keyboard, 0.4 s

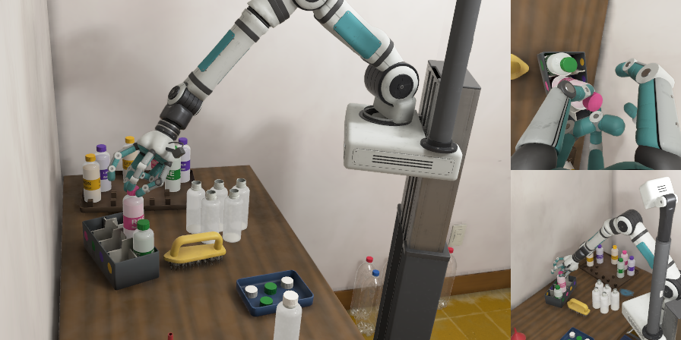R -255 634 1256, -43 74 -53, -89 -23 40, 50, tips 0 -19 147, 55 -17 147, 34 46 146, -13 18 148, 20 7 93. Base. Camera 854, 3 41 91, 100 -6 0

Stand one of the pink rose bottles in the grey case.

> d1 f41 x15
